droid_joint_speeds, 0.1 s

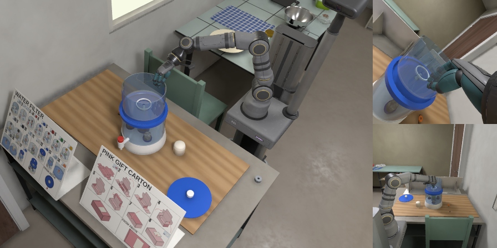R joints 59 13 5 94 58 44 -78, 451 -342 300, 34 -5 -94, 93 -16 34, 0, tips 13 32 104, 19 43 105, 5 44 105. Torso joints 487. Base. Camera 1317 350 1317, -57 -34 -75, -61 78 11

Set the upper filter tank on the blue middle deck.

[0.01, 0.01, 0.01, 0.04, 0.04, -0.02, -0.06, 0.99, 0.000, 0.000, 0.000, 0.000, 0.000, 0.000, 0.000, 0.000, 0.000, 0.000, 0.000, 0.000, 0.00]
